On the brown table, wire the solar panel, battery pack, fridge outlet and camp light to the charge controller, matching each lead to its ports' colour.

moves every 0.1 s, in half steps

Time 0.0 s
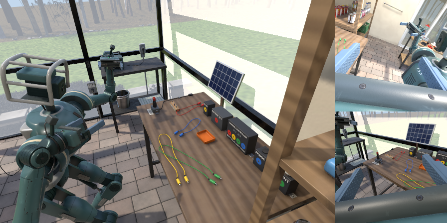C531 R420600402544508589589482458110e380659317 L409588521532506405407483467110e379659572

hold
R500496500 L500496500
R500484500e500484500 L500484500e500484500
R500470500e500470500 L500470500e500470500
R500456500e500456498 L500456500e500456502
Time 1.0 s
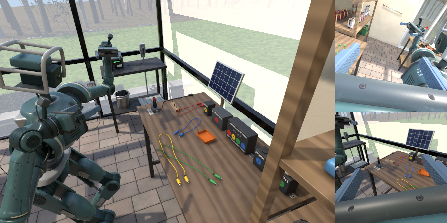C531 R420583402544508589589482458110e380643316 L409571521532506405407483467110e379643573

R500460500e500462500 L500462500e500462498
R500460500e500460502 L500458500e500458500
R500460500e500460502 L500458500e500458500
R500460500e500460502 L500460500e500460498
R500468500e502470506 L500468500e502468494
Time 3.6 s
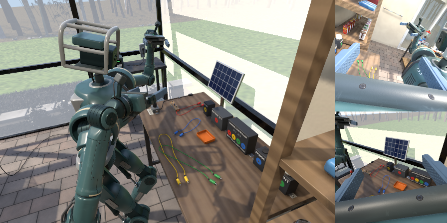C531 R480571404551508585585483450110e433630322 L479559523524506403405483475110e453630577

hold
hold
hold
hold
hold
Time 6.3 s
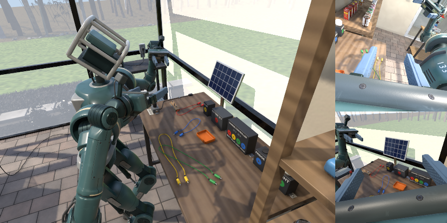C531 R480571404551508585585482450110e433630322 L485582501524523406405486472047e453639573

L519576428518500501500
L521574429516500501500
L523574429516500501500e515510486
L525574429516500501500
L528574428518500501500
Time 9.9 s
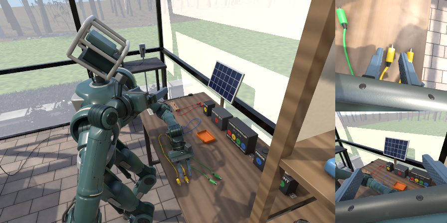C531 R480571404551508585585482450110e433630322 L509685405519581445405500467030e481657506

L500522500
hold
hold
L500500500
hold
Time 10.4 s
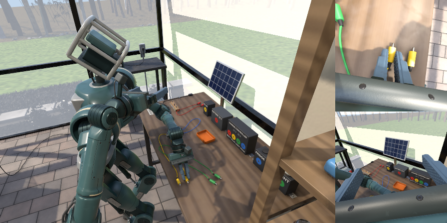C531 R480571404551508585585482450110e433630322 L509688405519581445405501468013e480658506

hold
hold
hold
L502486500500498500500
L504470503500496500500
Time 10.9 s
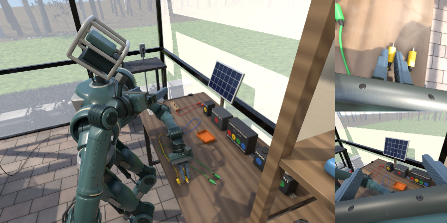C531 R480571404551508585585482450110e433630322 L509687405520581445406500467013e480658506

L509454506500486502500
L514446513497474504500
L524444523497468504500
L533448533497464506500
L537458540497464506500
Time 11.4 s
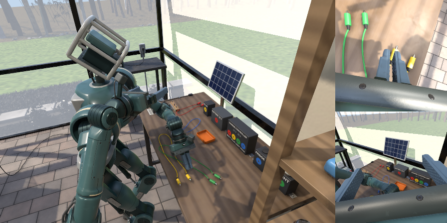C531 R480571404551508585585482450110e433630322 L514674410529581449415497447002e482655506

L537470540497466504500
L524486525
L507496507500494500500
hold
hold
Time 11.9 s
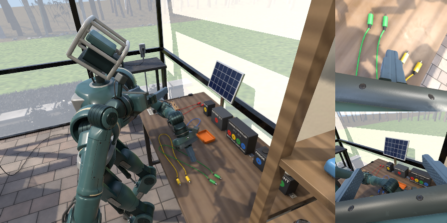C531 R480571404551508585585482450110e433630322 L519670415535581453425495435000e483654508

L494504499500506500530
L487510495500514498500
L477516492503522496500
L470520486503528496500
L466522486503532496500
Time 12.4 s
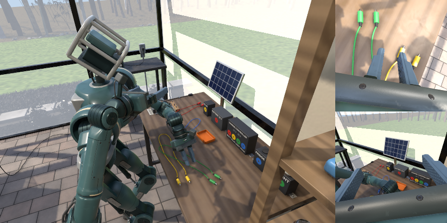C531 R480571404551508585585482450110e433630322 L515673413530581449416497446030e483655509

L468522488503532496500
L473518491503524496500
L483512493500516498500
L491506496
hold
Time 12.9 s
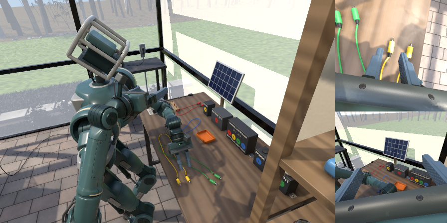C531 R480571404551508585585482450110e433630322 L509677411522581445407500463030e482655510

hold
hold
L505512487
L509524473500502500500
L509534471
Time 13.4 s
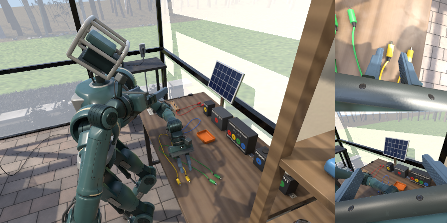C531 R480571404551508585585482450110e433630322 L510680407521581445407500464030e482656508

L508538477
L505538487
L501532494500500500470
L500520500
L500510500
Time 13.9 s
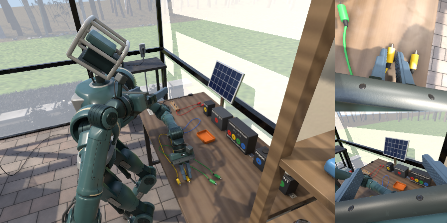C531 R480571404551508585585482450110e433630322 L511688405521581445407500464014e480658506

hold
hold
hold
L502486502500498500500
L504470503500494500500
L511450508500482502500
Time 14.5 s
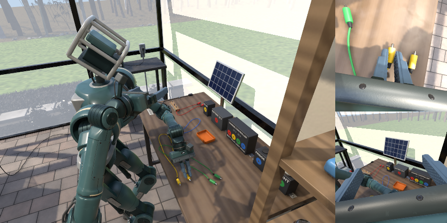C531 R480571404551508585585482450110e433630322 L511684405523581446408499461013e481657506

L515440515497472504500
L525440527497466504500
L536450537497462504500
L543460545497462504500
L545468551495462505500
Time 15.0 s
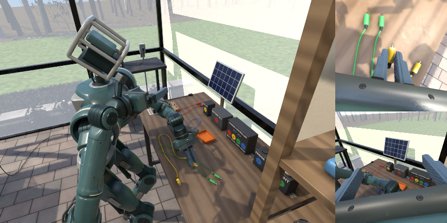C531 R480571404551508585585482450110e433630322 L520670414536581453425495434013e483654507

L550476558495462503500e499502518
L553480563495462503500
L552486561495462503500
L552492559495462503500
L550496558495462503500e509488528
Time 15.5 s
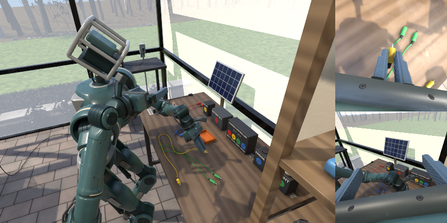C531 R480571404551508585585482450110e433630322 L533666430547580464453488413013e483655512

L551498562496460501500e514480535
L550502560496462501500e515474537
L548506560496462501500e508482532
L550510560494462501500e505486529
L551516562494462501500e505484529
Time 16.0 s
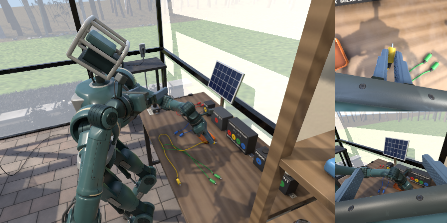C531 R480571404551508585585482450110e433630322 L547668446556580479487483402013e486650521

L551520562494462499500e505484527
L548524560494462499500e507480526
L543526551494466499500e512474523
L545524543496468499500e512476512
L548526537496468499500e512476500
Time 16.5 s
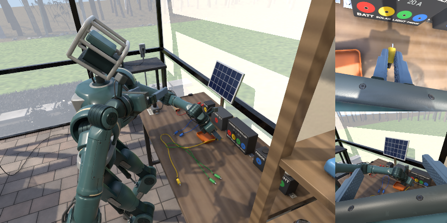C531 R480571404551508585585482450110e433630322 L559674460561579494519479404013e488644527

L551524532496470497500e516472493
L542520524496476497500e514476492
L530514516496484499500e512484490
L513506506498492500500
hold
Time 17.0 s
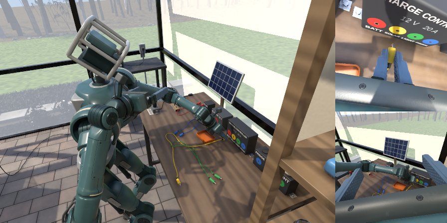C531 R480571404551508585585482450110e433630322 L567678465562578502534476409013e491639525

hold
hold
L502500500
L506500499
L508500499
L510502500
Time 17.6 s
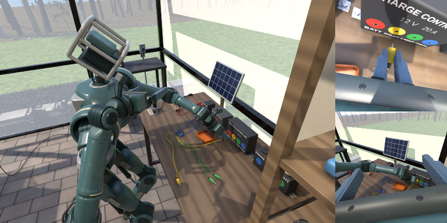C531 R480571404551508585585482450110e433630322 L568678465562578502534476409013e491639525

L510502502500500502500
L510500502
L510500502
L510500502500502500500
L510500502
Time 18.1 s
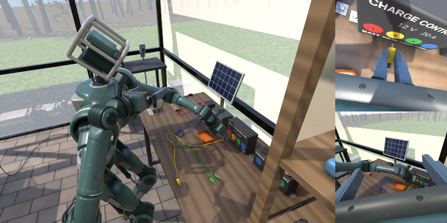C531 R480571404551508585585482450110e433630322 L571679465561579502533476409013e492638523

L510500502
L510500502
L510500502
L510500502
L510498502
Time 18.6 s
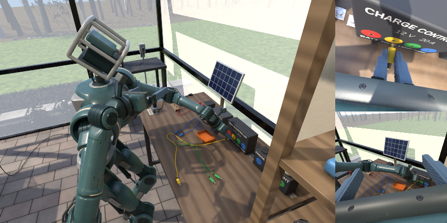C531 R480571404551508585585482450110e433630322 L574679466561579501533476409013e492638522

L509498504
L511500506
L511500506
L511500508500498498500
L515500509
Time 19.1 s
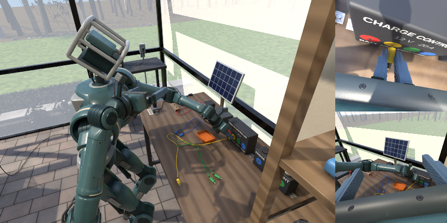C531 R480571404551508585585482450110e433630322 L575678466561579501533476409013e492637522

L518500512501498496500
L520500514503498494500
L521500516
L525500517
hold
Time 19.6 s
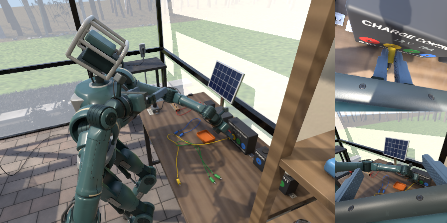C531 R480571404552508585585482450110e433630322 L577679467561579502533476409013e493637521

L519500516
L517500515501496494500
hold
hold
L507500505500498498500
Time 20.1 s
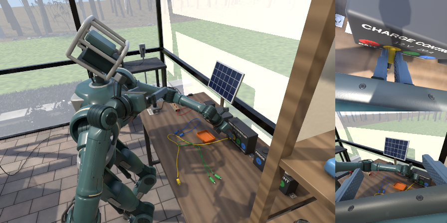C531 R480571404551508585585482450110e433630322 L577679467561579501533476409013e493637521

L500500498500500500500
L498500498
hold
L498500498
hold
L498500498500502500515
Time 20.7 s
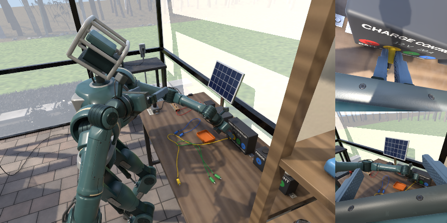C531 R480571404551508585585482450110e433630322 L577678467561579502533476409013e493637521

hold
hold
hold
L498500502
L488488500
